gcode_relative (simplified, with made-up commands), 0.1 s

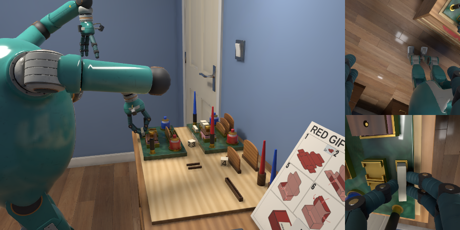R 439 -35 64, 24 -6 -97, -84 48 -24, 7, tips 0 -13 145, 12 12 146, -12 11 147. L 358 254 383, 0 -1 -100, 0 -100 1, 126, tips 0 75 145, 12 -74 147, -12 -74 147. Base. Camera -181 -1047 507, 59 75 -31, 78 -62 -3

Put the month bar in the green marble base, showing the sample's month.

T1 G91 G1 X0.0 Y0.0 Z0.0 A0.0 B0.0 C0.0 S0.0
